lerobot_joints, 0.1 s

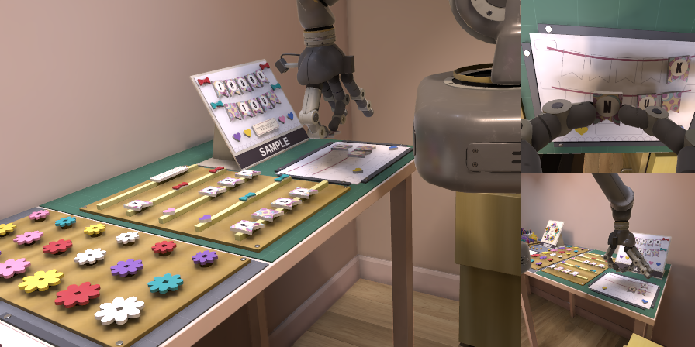R joints 16 32 -40 122 19 40 24, 342 -360 61, -2 -6 -100, -33 -94 7, 22, tips 0 -24 158, 30 119 162, 0 21 160, -30 122 159. Torso joints 715. Camera 151 700 321, 29 -91 -30, -96 -28 -9
{"j1.pos": 15.5, "j2.pos": 31.5, "j3.pos": -39.8, "j4.pos": 121.7, "j5.pos": 18.9, "j6.pos": 40.3, "j7.pos": 23.8, "grip.pos": 14, "thumb_x.pos": 0.0, "thumb_y.pos": -24.4, "thumb_z.pos": 158.1, "index_x.pos": 30.3, "index_y.pos": 118.8, "index_z.pos": 162.2, "middle_x.pos": 0.0, "middle_y.pos": 20.8, "middle_z.pos": 160.3, "ring_x.pos": -30.3, "ring_y.pos": 122.5, "ring_z.pos": 159.1, "t1.pos": 715.0}

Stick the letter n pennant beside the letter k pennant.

{"j1.pos": 22.1, "j2.pos": 35.8, "j3.pos": -37.0, "j4.pos": 115.8, "j5.pos": 20.1, "j6.pos": 40.6, "j7.pos": 18.5, "grip.pos": 12, "thumb_x.pos": 0.0, "thumb_y.pos": -23.2, "thumb_z.pos": 157.7, "index_x.pos": 30.3, "index_y.pos": 120.8, "index_z.pos": 160.2, "middle_x.pos": 0.0, "middle_y.pos": 19.5, "middle_z.pos": 159.6, "ring_x.pos": -30.3, "ring_y.pos": 121.3, "ring_z.pos": 159.2, "t1.pos": 715.0}
